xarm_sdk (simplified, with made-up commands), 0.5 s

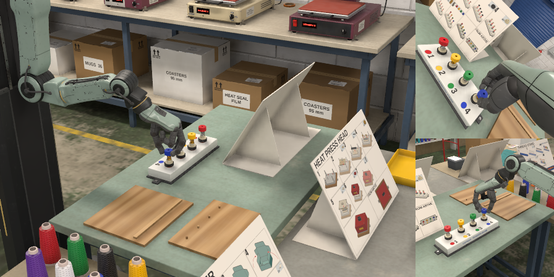R 465 126 97, -1 0 -100, 89 45 -1, 19, tips 19 37 148, 31 76 150, 8 75 150, -14 50 68. Base. Camera 1587 -1248 988, -52 74 -43, 82 57 -2
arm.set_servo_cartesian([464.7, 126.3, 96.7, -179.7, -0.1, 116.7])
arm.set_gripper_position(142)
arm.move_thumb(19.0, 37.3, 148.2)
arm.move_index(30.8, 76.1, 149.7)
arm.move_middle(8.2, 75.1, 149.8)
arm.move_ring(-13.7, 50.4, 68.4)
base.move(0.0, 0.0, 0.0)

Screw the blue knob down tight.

arm.set_servo_cartesian([464.4, 128.2, 96.6, -180.3, -0.1, 105.0])
arm.set_gripper_position(33)
arm.move_thumb(21.3, 47.2, 145.9)
arm.move_index(29.9, 70.5, 147.8)
arm.move_middle(7.9, 69.4, 148.0)
arm.move_ring(-13.7, 52.3, 67.6)
base.move(0.1, -0.1, 0.0)
